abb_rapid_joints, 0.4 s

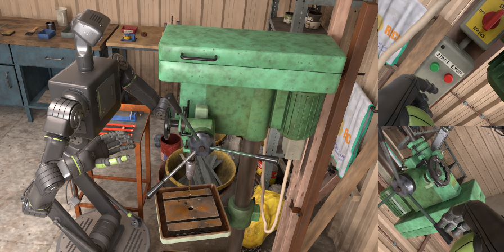R joints -5 42 61 117 -52 76 39, 354 -406 1237, 94 19 27, -16 98 -12, 60, tips 15 9 124, 21 84 125, 4 84 125, -12 85 122, -27 87 109. L joints 41 12 -12 76 27 -40 77, 730 159 1036, 58 -77 -26, -78 -62 9, 72, tips 15 12 123, 15 -106 124, 7 -44 74, -10 -40 66, -22 -39 59. Torso joints 447. Base. Camera 689 -1181 1864, -17 82 -54, 97 23 4
T_ROB_R: MoveAbsJ [-4.8,41.9,61.2,117.0,-51.8,76.1,39.4], vmax, fine, tool0;
T_ROB_R: g_MoveTo 59.6;
T_ROB_R: Set_thumb [14.9,9.5,124.3];
T_ROB_R: Set_index [20.7,83.7,125.1];
T_ROB_R: Set_middle [4.1,84.5,125.5];
T_ROB_R: Set_ring [-12.2,84.7,121.9];
T_ROB_R: Set_little [-27.4,86.6,109.2];
T_ROB_L: MoveAbsJ [40.7,12.4,-11.7,75.8,27.1,-39.6,77.1], vmax, fine, tool0;
T_ROB_L: g_MoveTo 71.9;
T_ROB_L: Set_thumb [15.1,12.1,122.7];
T_ROB_L: Set_index [14.9,-105.6,123.5];
T_ROB_L: Set_middle [6.7,-43.8,73.8];
T_ROB_L: Set_ring [-10.0,-40.2,66.1];
T_ROB_L: Set_little [-21.5,-38.6,59.4];
Set_torso [446.6];
Set_base [0.0,0.0,0.0];

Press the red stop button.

T_ROB_R: MoveAbsJ [-4.9,41.8,61.3,117.1,-51.8,76.2,39.5], vmax, fine, tool0;
T_ROB_R: g_MoveTo 59.8;
T_ROB_R: Set_thumb [14.9,9.9,124.2];
T_ROB_R: Set_index [20.9,83.4,125.0];
T_ROB_R: Set_middle [3.9,83.8,125.2];
T_ROB_R: Set_ring [-12.2,84.1,121.8];
T_ROB_R: Set_little [-27.3,86.6,109.2];
T_ROB_L: MoveAbsJ [49.6,10.5,-16.0,60.9,28.6,-33.1,76.4], vmax, fine, tool0;
T_ROB_L: Set_thumb [15.4,12.2,123.3];
T_ROB_L: Set_index [15.7,-104.8,123.8];
T_ROB_L: Set_middle [6.7,-43.8,73.9];
T_ROB_L: Set_ring [-10.0,-40.2,66.2];
T_ROB_L: Set_little [-21.2,-38.4,59.4];
Set_base [-0.2,-0.2,0.0];
